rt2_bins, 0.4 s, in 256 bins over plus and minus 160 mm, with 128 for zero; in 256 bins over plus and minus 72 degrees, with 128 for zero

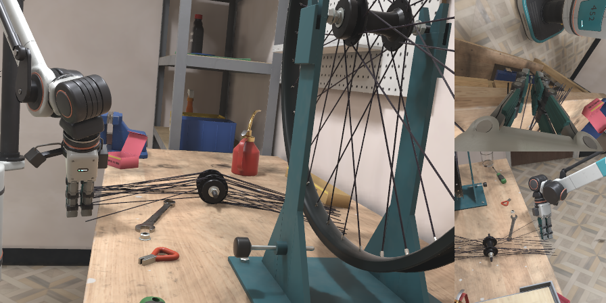R 567 -30 -5, -36 32 -87, -73 49 48, 13. Camera 1303 -672 275, -52 84 -15, 84 54 10

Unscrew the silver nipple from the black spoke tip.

0 128 128 128 128 128 128 255
